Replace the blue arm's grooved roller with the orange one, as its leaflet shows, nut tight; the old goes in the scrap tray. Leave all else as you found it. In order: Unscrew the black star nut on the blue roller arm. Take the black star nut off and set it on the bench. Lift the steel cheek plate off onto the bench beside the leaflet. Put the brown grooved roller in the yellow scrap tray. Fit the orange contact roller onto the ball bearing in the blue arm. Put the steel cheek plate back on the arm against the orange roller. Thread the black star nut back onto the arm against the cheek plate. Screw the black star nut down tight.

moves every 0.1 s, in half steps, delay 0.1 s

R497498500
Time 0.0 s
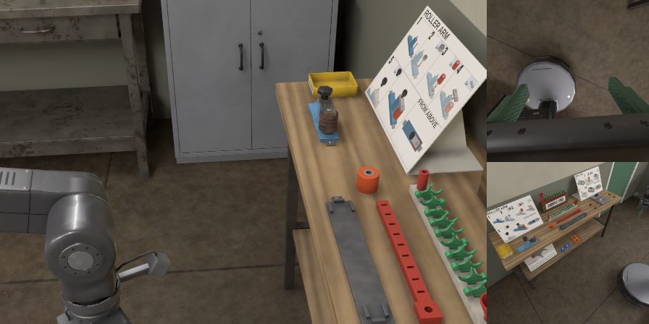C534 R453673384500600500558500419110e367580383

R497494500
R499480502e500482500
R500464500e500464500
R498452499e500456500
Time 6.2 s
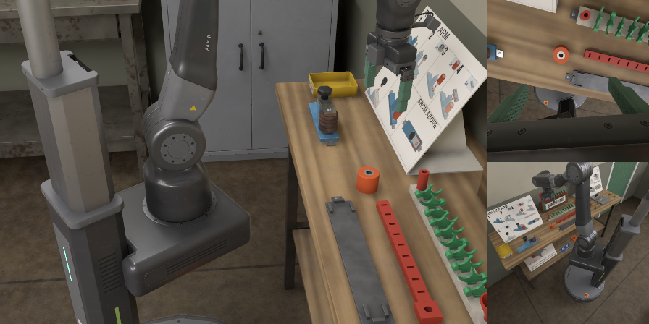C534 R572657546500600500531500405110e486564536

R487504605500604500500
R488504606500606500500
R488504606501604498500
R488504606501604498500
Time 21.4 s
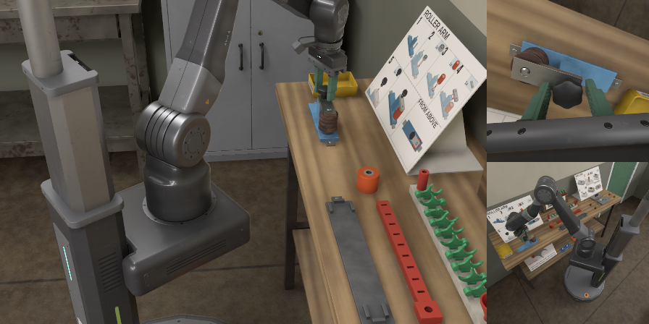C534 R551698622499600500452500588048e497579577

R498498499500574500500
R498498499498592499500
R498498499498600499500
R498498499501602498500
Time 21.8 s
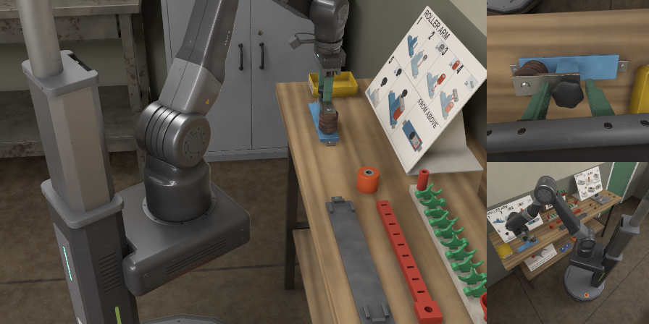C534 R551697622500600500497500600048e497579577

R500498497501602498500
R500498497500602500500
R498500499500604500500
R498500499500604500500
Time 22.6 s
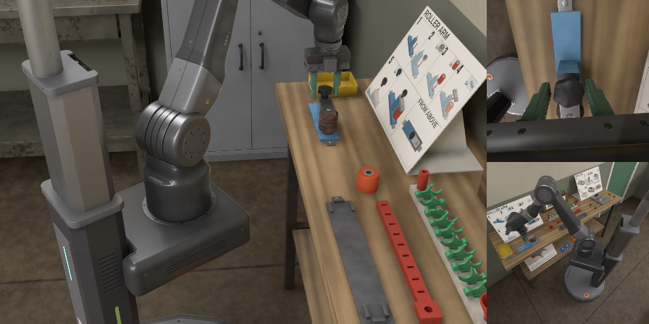C534 R551697622500600500600500502048e496579577

R498498499500604500500
R498500499500602500500
R500500497500602500500
R500498497500602500500
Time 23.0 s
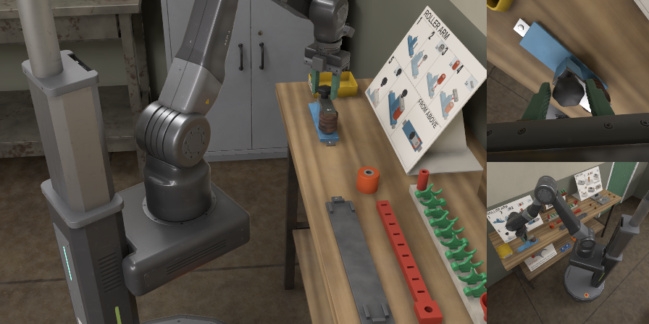C534 R551697622500600500571500430048e496579577

R498498499500602500500
R498498499500604500500
R498498499500604500500
R500498497500602500500
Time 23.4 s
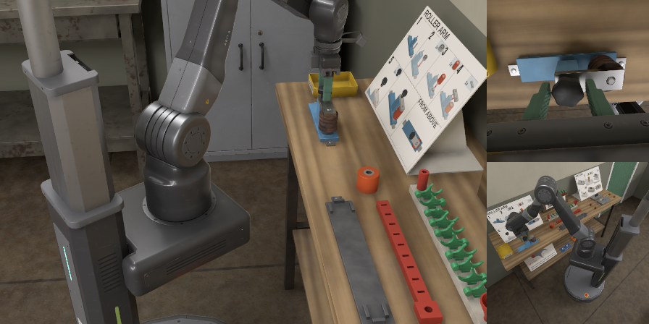C534 R551697622500600500500500400048e497579577

R500500497501602498500
R498500499501604498500
R498498499500604500500
R498498499500602500500
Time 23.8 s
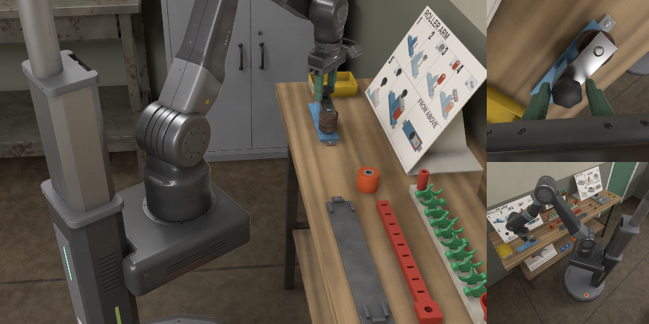C534 R551698622500600500429500430048e496579577

R498498499500600500460
R498498499500588500460
R500498497500570500460
R498500496500540500463
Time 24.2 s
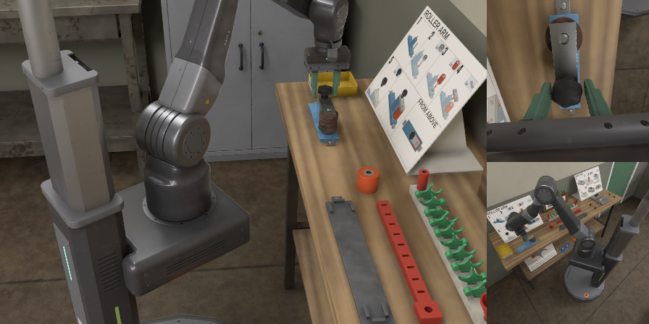C534 R551697622500600500400500497037e497579577

hold
R497500497500502500500
hold
hold
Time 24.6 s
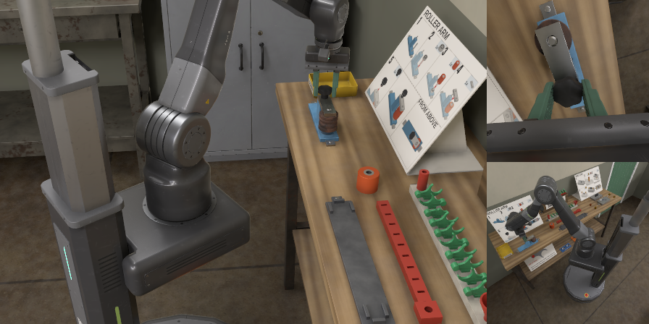C534 R551697622500600500401500515036e497579577

hold
R497500497500462500500
R498500496500424500500
R498500496500404500500
R498500496500396500500
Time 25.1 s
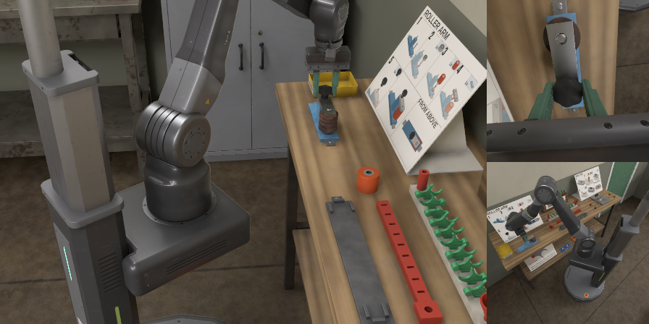C534 R551697622500600500401500487036e497579577

R497500497500394500500
R497498497500394500500
R497498497500394500500
R498498496500392500500
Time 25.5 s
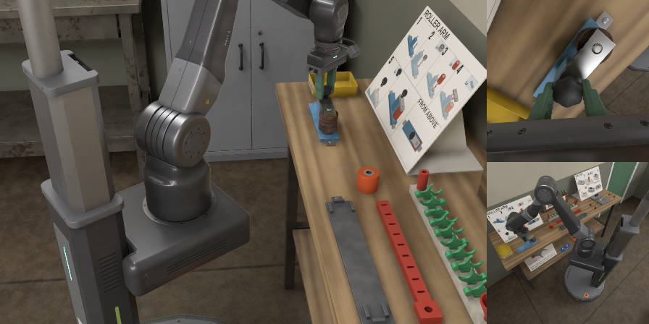C534 R551697622500600500439500421036e496579577

R500498497500394500500
R498498499500394500500
R498498499500394500500
R498498499500396500500
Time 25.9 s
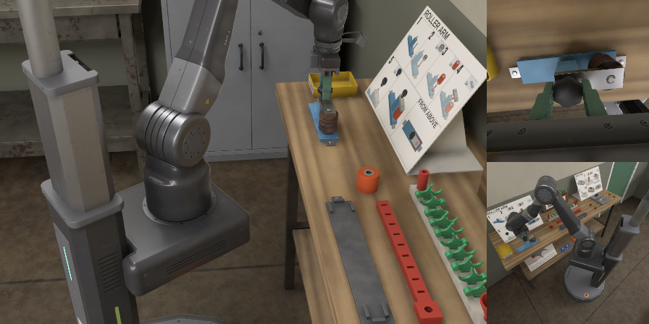C534 R551697622500600500517500401036e496579577

R498498499500396500500
R498498499500396500500
R498498499500396500500
R498498499499394502500
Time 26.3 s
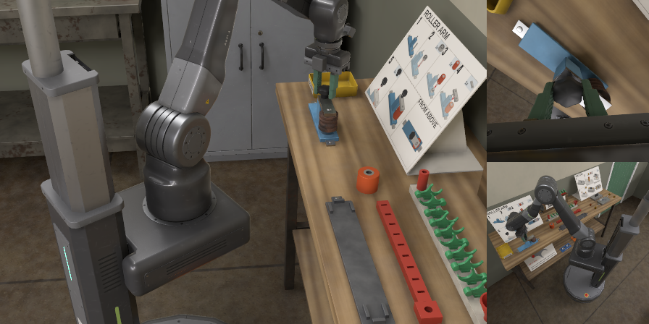C534 R551697622500600500582500443036e496579576

R498498499499394502500
R498498499500396500500
R498498499502396501500
R497498500499394502500
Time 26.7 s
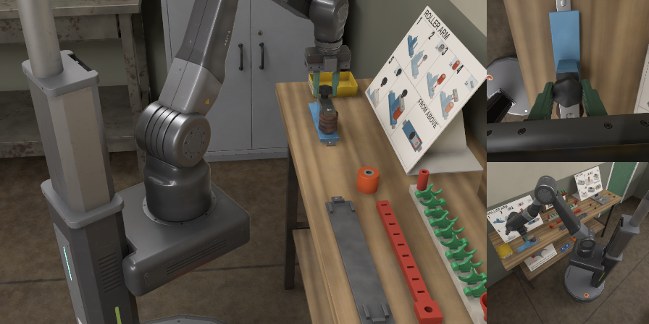C534 R551697622500600500598500520036e496579577

R496498499500394500500
R496498499500396503500
R496498499499396502500
R497498497500396500500
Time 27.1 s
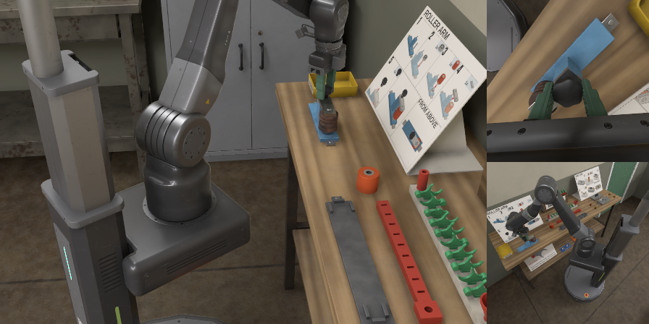C534 R551697622500600500553500585036e496579577

R497498497499396502500
R497498497499398502500
R497498497500410500500
R497498497500428500511
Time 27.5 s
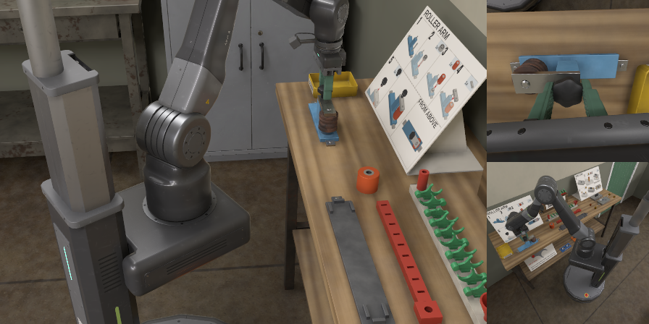C534 R551697622500600500476500597036e496579577

R497498497499458502500
hold
hold
hold
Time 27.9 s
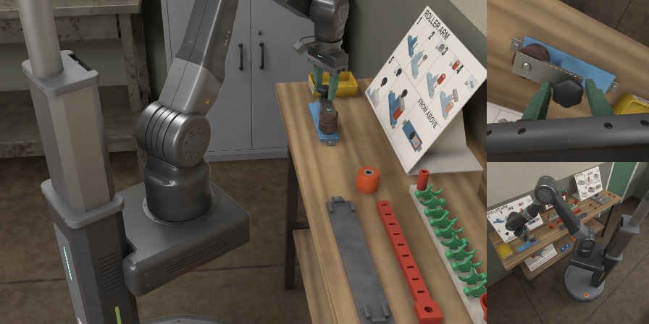C534 R551697622500600500444500583047e496579577

hold
R498500499500538500500
R498500499500576500500
R498498499500594500500
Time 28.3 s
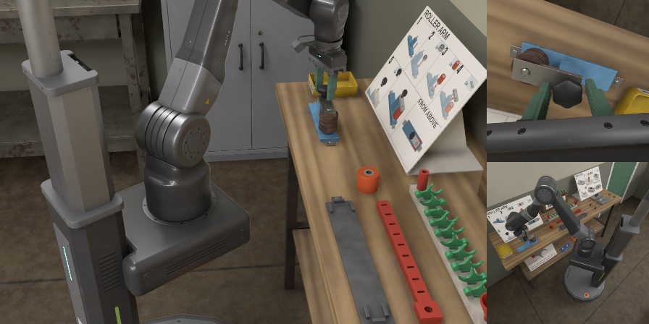C534 R551697622500600500462500593047e497579577

R500498497500600500500
R500498497500604500500
R498500499498604499500
R498500499498604499500
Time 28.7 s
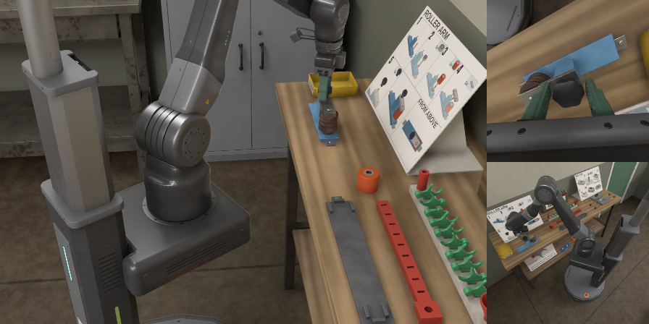C534 R551697622499600500538500593047e497579577

R498498499500606500500
R500498497500606500500
R500498497500604500500
R498500499500604500500
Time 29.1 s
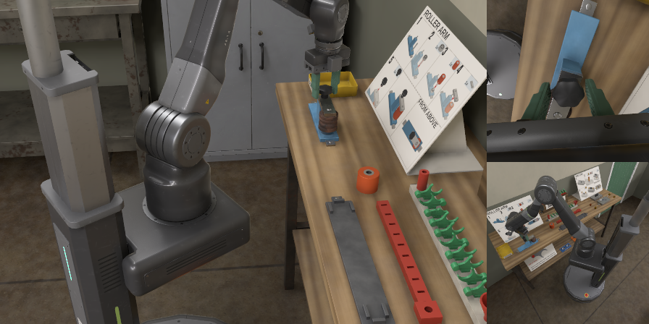C534 R551697622500600500593500536047e497579577

R498500499500604500500
R498498499498604499500
R500498497498604499500
R500498497500604500500
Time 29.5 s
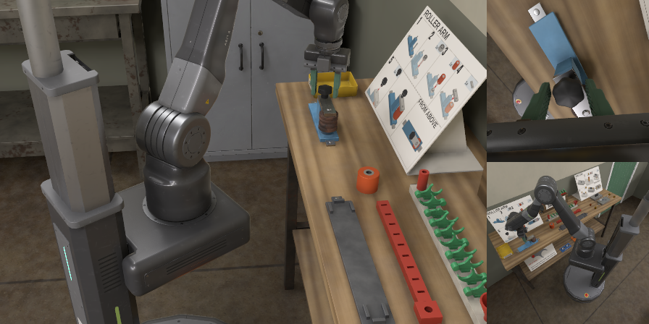C534 R551697622500600500591500458047e496579577

R498500499500606500500
R498500499500606500500
R498498499501604498500
R500498497501604498500
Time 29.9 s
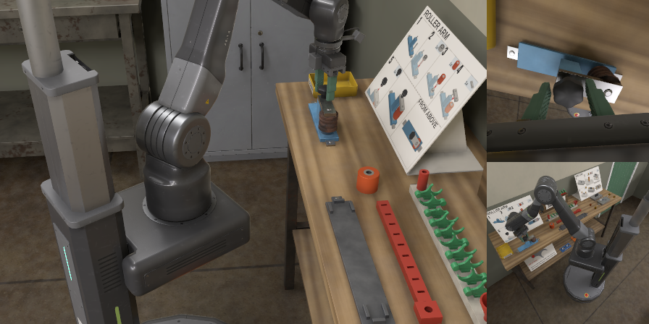C534 R551697622500600500532500405047e497579577

R498498499500604500500
R498500499500604500500
R498500499500606500500
R500498497500606500500
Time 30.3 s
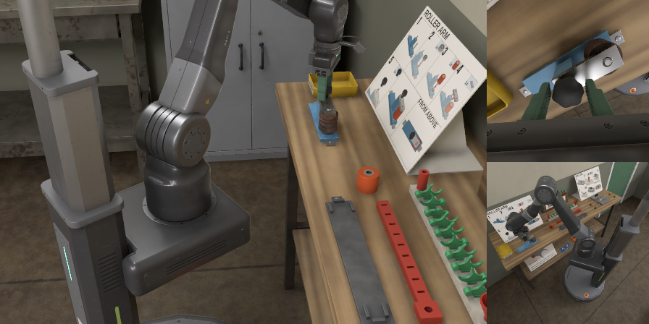C534 R551697622500600500454500411047e496579577

R500498497500604500500
R498498499500604500500
R498500499501602498460
R500500497501590498460
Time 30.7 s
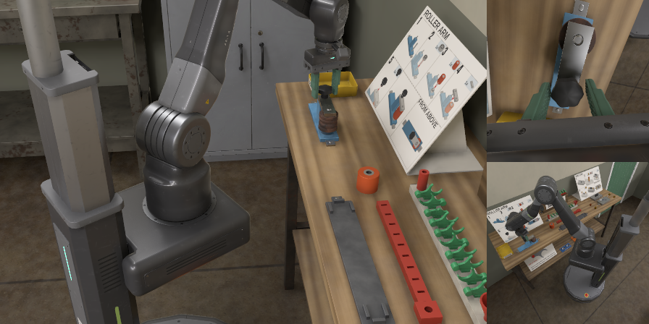C534 R551697622500600500404500471047e497579577

R500498497500572500460
R498498499500540500500
R498498499500512500500
R498500499500502500490
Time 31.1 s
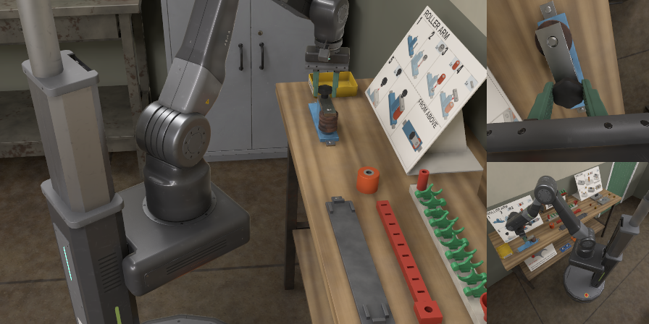C534 R551697622500600500401500515037e497579577

R498500499500500500490
R498500499500500500490
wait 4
R498498499500462500500
R498498499500424500500
R498498499500406500500
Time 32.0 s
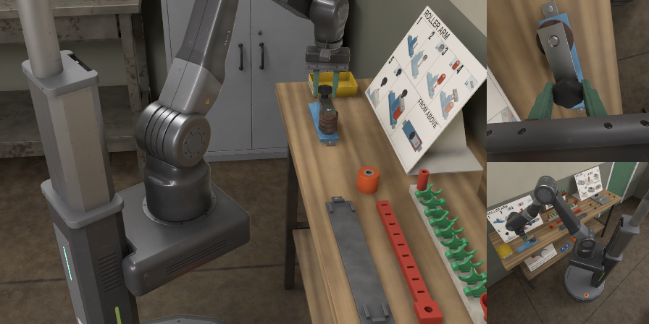C534 R551697622500600500400500503036e497579577

R498498499500400500500
R498498499500396500500
R497498497500396500500
R497498497500396500500
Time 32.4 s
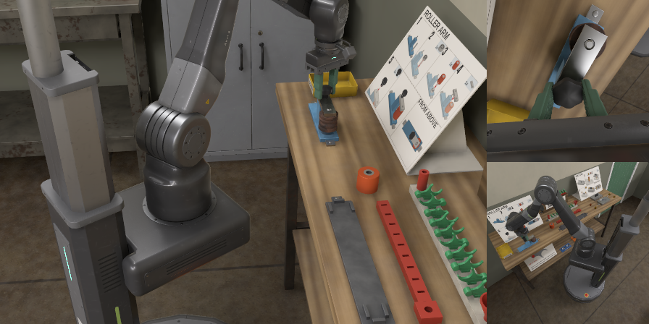C534 R551697622500600500425500434036e497579577

R497498497500394500500
R497498497500394500500
R497498497500396500500
R497498497500396500500
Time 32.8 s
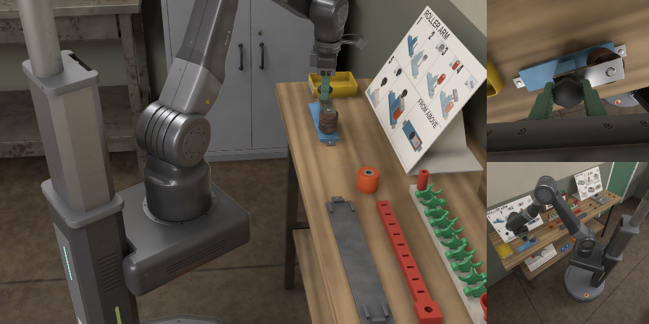C534 R551697622500600500496500400036e496579577

R497498497500396500500
R497498497502396501500
R497498497500394503500
R497498497500394500500
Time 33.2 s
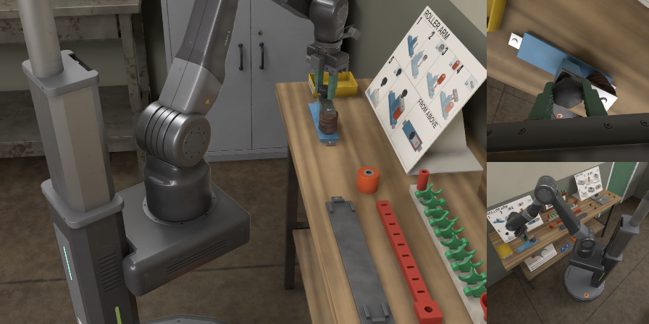C534 R551697622500600500569500428036e496579577

R497498497500396500500
R497498497499396502500
R497498497499396502500
R497498497500396500500
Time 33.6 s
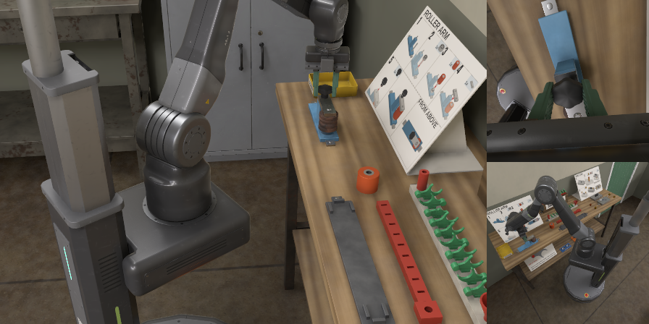C534 R551697622500600500600500500036e496579577

R497498497499394502500
R497498497499394502500
R497498497500396500500
R497498497499396502500
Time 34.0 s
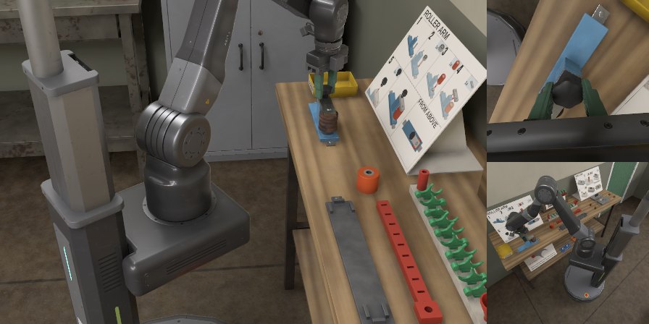C534 R551697622500600500569500572036e496579577

R497498497499396502500
R497498497499396502500
R497498497499398502500
R497498497499410502500
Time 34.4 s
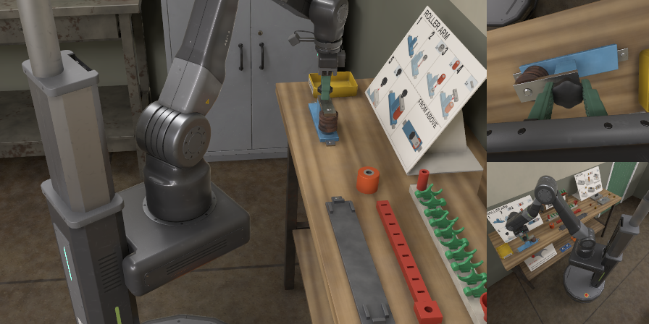C534 R551697622500600500496500600036e496579576

R497498497499428502511
R498498499500458500500
hold
hold
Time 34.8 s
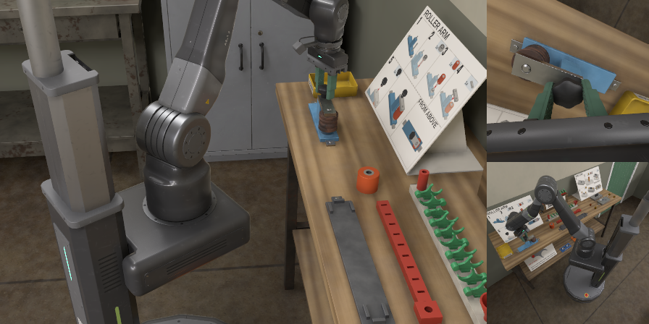C534 R551697622500600500446500584043e496579576

R500500497499500502500
hold
hold
hold
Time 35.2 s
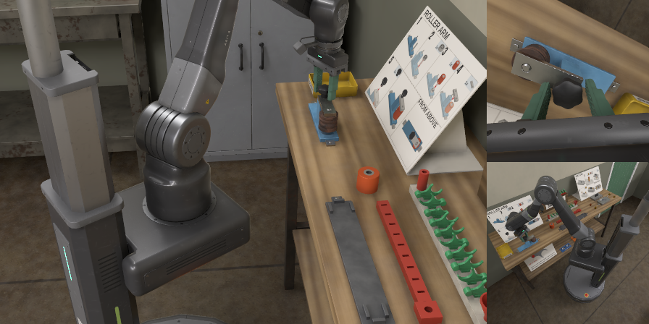C534 R551697622500600500445500583047e497579577

R498498499500538500500
R498498499500578500500
R498498499500598500500
R500498497498606499500
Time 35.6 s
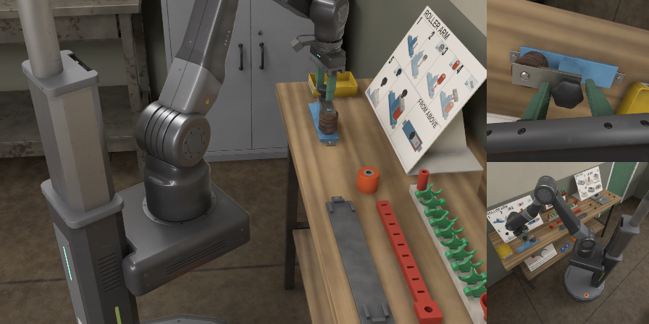C534 R551697622499600500471500596047e497579577

R500498497498608499500
R498498499500608500500
R498498499500608500500
R498498499500608500500
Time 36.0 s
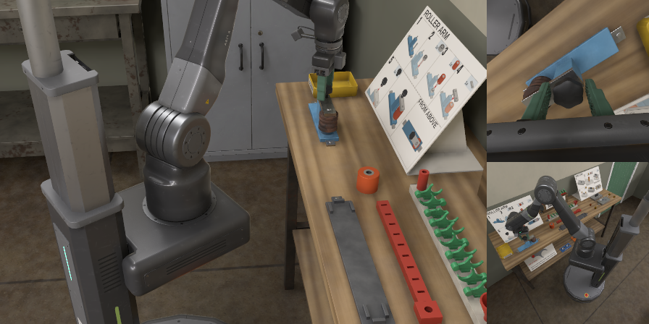C534 R551697622500600500551500586047e497579577

R498498499500610500500
R500498497498610499500
R500498497498608499500
R498500499500608500500
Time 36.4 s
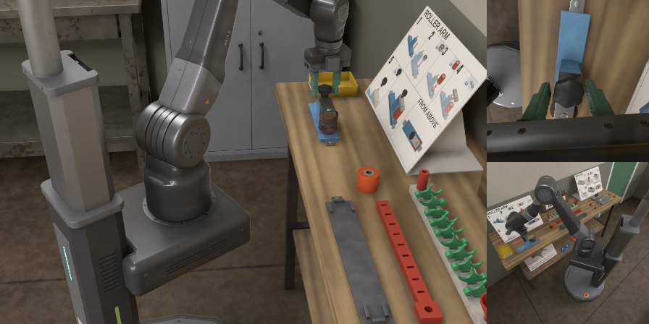C534 R551697622500600500598500519047e496579577

R498498499500608500500
R498498499500608500500
R498498499501608498500
R500498497500610500500
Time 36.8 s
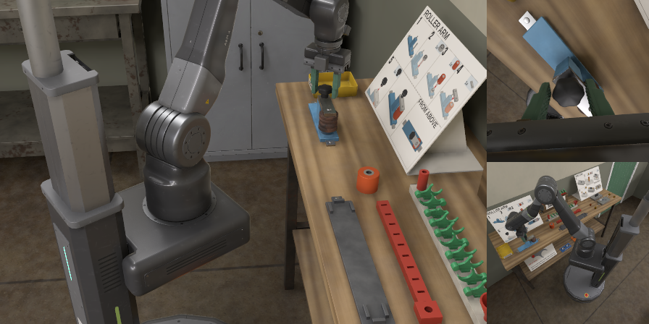C534 R551697622500600500580500441047e496579577

R500498497500610500500
R498500499500608500500
R498498499500608500500
R498498499500608500500
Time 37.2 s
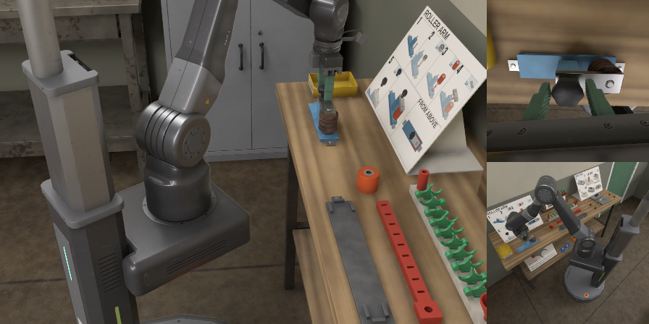C534 R551697622500600500509500400047e496579576

R500498497500608500500
R500498497500608500500
R498498499500610500500
R498498499500606500460
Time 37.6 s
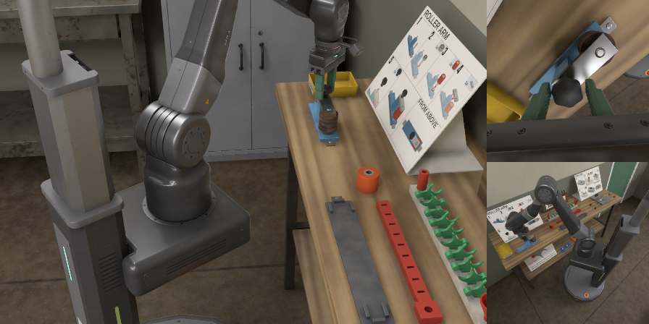C534 R551697622500600500433500426047e496579576

R498498499500592497460
R500498497500576497460
R498500499500544500500
hold
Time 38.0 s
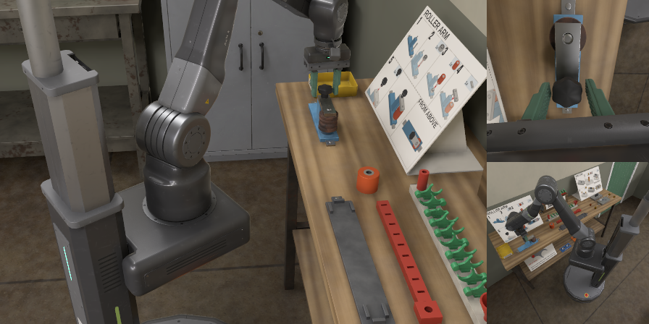C534 R551697622501600500401500488047e496579576

R497500497500502500490
R497500497500500500490
R497500497500498500490
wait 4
R497500497500464500500
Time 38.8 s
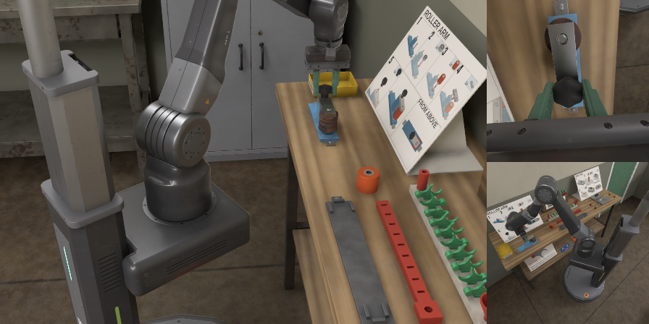C534 R551697622501600500400501494037e496579576

R497500497500426500500
R497500497499406502500
R497500497499398502500
R497500497502396501500
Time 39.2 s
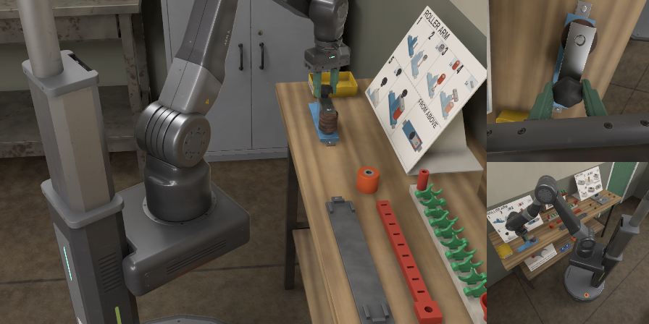C534 R551697622501600500413500451037e496579576

R497500497499396502500
R497500497499394502500
R497500497499394502500
R497500497499396502500
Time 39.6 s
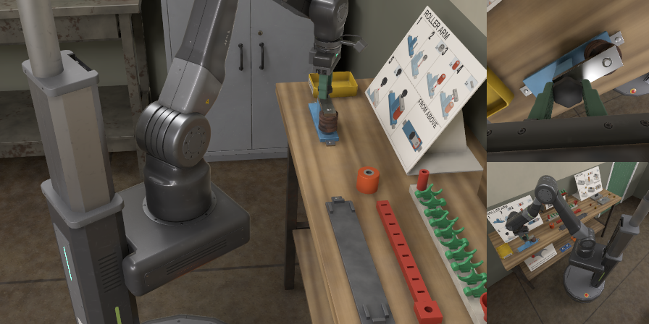C534 R551697622501600500474500403037e496578576

R497500497499396502500
R497500497500396500500
R497500497500396500500
R497500497499396502500
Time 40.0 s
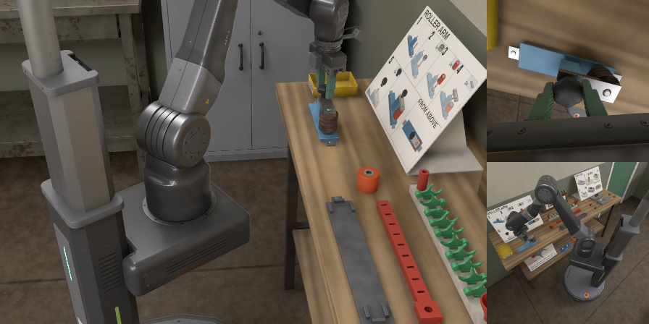C534 R551697622500600501551500414037e496578576

R497500497499398502500
R497500497500398500500
R497500497500396500500
R497500497500396500500
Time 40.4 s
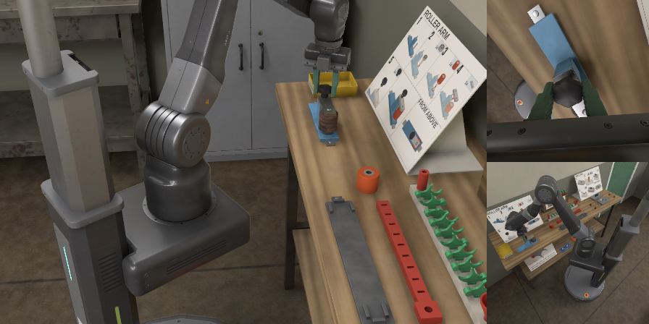C534 R551697622500600501597500476037e496578576

R497500497500396500500
R497500497500396500500
R497498497500396500500
R497498497500396500500
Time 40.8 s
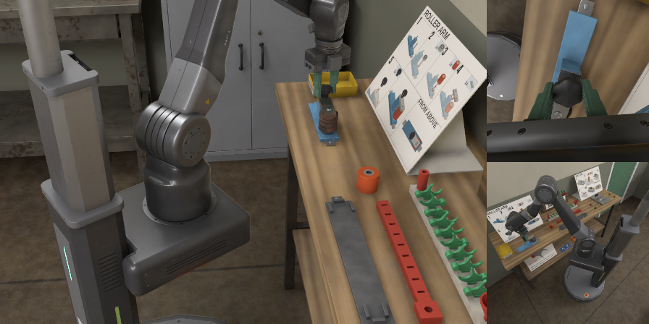C534 R551696622500600500585500552037e496579576

R498500499500398500500
R498500499500398500500
R498498499500398500500
R498498499500396500500
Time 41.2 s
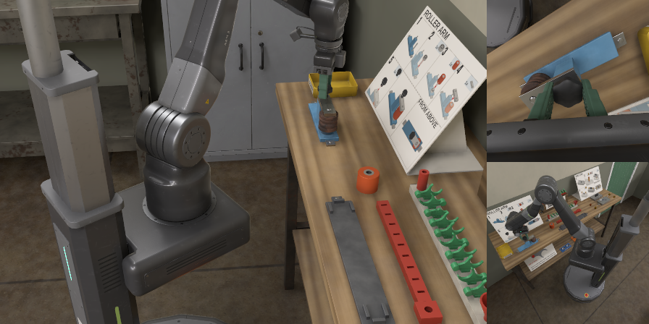C534 R551696622500600500523500597037e496579576

R498496499500398500500
R498494499502412501500
R498494499502430501500
R498496499500460500500
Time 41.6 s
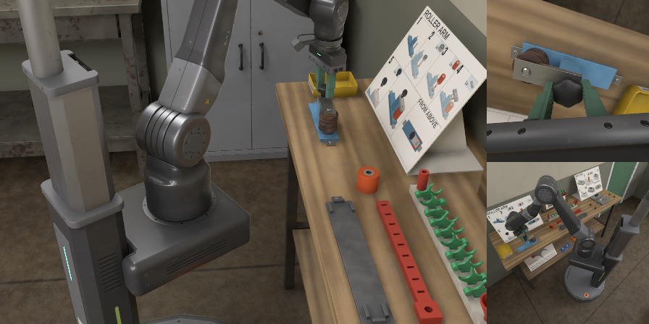C534 R551696622500600500450500587037e496578576

hold
hold
R500478497
R501462498500502500500
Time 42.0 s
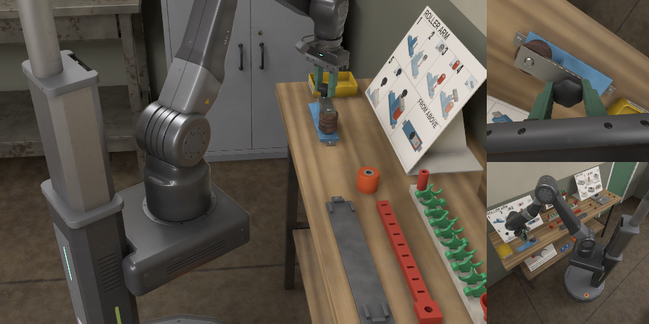C534 R551696622500600500436500577037e496578576

R511460502500518500500
R526472506500538500500
R546488513500564500500
R561502518500584500500
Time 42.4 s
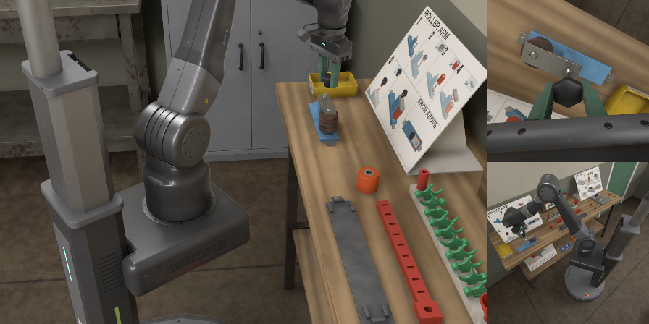C534 R554688623500600500448500585037e496577574

R568512519500594500500
R562522516501596498500
R548542512500592497500
R532564509498584499500
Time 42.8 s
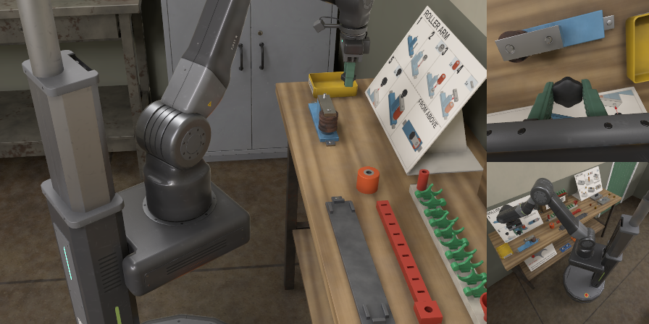C534 R568691627499600500514500599037e505584580

R516576506500568500500
R504574501501550498500
R500556497501534498500
R498536496501522498500
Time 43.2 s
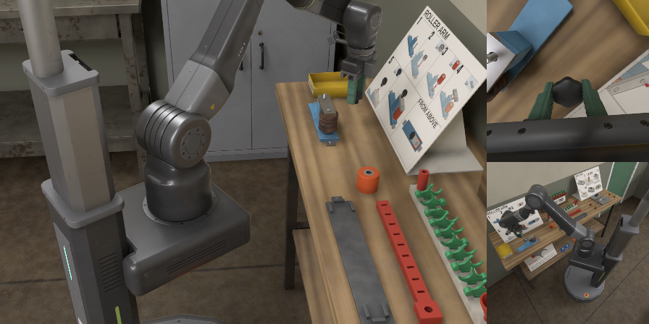C534 R573707629500600500562501578037e512593586

R498516499500512500500
R498504499
hold
hold
